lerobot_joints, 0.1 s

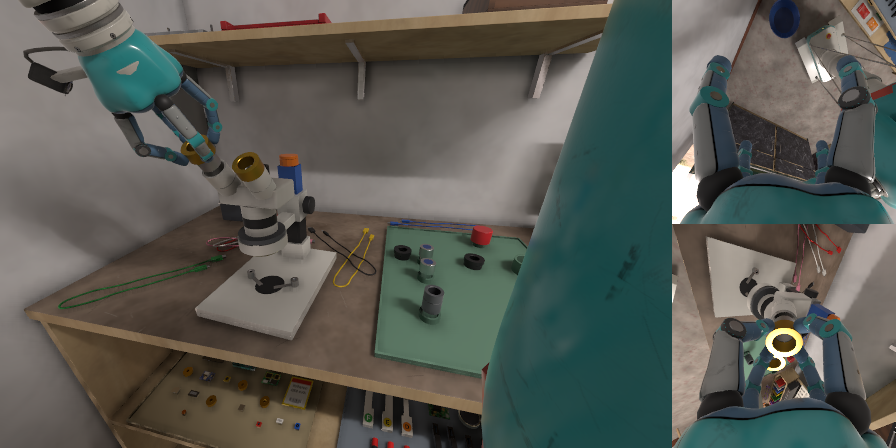R joints 106 44 -98 99 -94 99 -8, 489 -233 302, 22 -55 -80, -22 -83 51, 33, tips 0 -23 123, 23 0 123, 0 23 123, -23 0 123. L joints 99 76 -57 103 -60 116 -16, 374 303 486, -5 0 -100, 28 -96 -2, 126, tips 0 73 123, 73 0 123, 0 -73 123, -73 0 123. Torso joints 534. Base. Head -53 24. Camera 132 -73 342, 55 -73 -41, -80 -61 0
{"right_j1.pos": 105.5, "right_j2.pos": 44.2, "right_j3.pos": -97.8, "right_j4.pos": 99.5, "right_j5.pos": -94.4, "right_j6.pos": 99.2, "right_j7.pos": -8.5, "right_grip.pos": 26, "right_thumb_x.pos": 0.0, "right_thumb_y.pos": -22.9, "right_thumb_z.pos": 122.5, "right_index_x.pos": 23.2, "right_index_y.pos": 0.0, "right_index_z.pos": 122.8, "right_middle_x.pos": 0.0, "right_middle_y.pos": 23.5, "right_middle_z.pos": 122.5, "right_ring_x.pos": -23.1, "right_ring_y.pos": 0.0, "right_ring_z.pos": 122.9, "left_j1.pos": 98.9, "left_j2.pos": 75.6, "left_j3.pos": -56.7, "left_j4.pos": 102.6, "left_j5.pos": -60.0, "left_j6.pos": 115.7, "left_j7.pos": -15.7, "left_grip.pos": 100, "left_thumb_x.pos": 0.0, "left_thumb_y.pos": 72.7, "left_thumb_z.pos": 123.1, "left_index_x.pos": 72.8, "left_index_y.pos": 0.0, "left_index_z.pos": 123.1, "left_middle_x.pos": 0.0, "left_middle_y.pos": -72.8, "left_middle_z.pos": 123.1, "left_ring_x.pos": -72.8, "left_ring_y.pos": 0.0, "left_ring_z.pos": 123.1, "t1.pos": 533.6, "forward.pos": 0.0, "left.pos": 0.0, "turn_left.pos": 0.0, "pan.pos": -52.7, "tilt.pos": 24.1}

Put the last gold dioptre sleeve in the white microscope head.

{"right_j1.pos": 105.0, "right_j2.pos": 44.7, "right_j3.pos": -98.0, "right_j4.pos": 100.0, "right_j5.pos": -95.4, "right_j6.pos": 98.3, "right_j7.pos": -8.5, "right_grip.pos": 14, "right_thumb_x.pos": 0.0, "right_thumb_y.pos": -10.3, "right_thumb_z.pos": 116.5, "right_index_x.pos": 3.4, "right_index_y.pos": 0.0, "right_index_z.pos": 113.6, "right_middle_x.pos": 0.0, "right_middle_y.pos": 4.5, "right_middle_z.pos": 113.7, "right_ring_x.pos": -2.5, "right_ring_y.pos": 0.0, "right_ring_z.pos": 113.1, "left_j1.pos": 98.9, "left_j2.pos": 75.6, "left_j3.pos": -56.7, "left_j4.pos": 102.6, "left_j5.pos": -59.9, "left_j6.pos": 115.7, "left_j7.pos": -15.7, "left_grip.pos": 100, "left_thumb_x.pos": 0.0, "left_thumb_y.pos": 72.7, "left_thumb_z.pos": 123.1, "left_index_x.pos": 72.8, "left_index_y.pos": 0.0, "left_index_z.pos": 123.1, "left_middle_x.pos": 0.0, "left_middle_y.pos": -72.8, "left_middle_z.pos": 123.1, "left_ring_x.pos": -72.8, "left_ring_y.pos": 0.0, "left_ring_z.pos": 123.1, "t1.pos": 533.6, "forward.pos": 0.1, "left.pos": -0.2, "turn_left.pos": 0.0, "pan.pos": -52.7, "tilt.pos": 24.1}
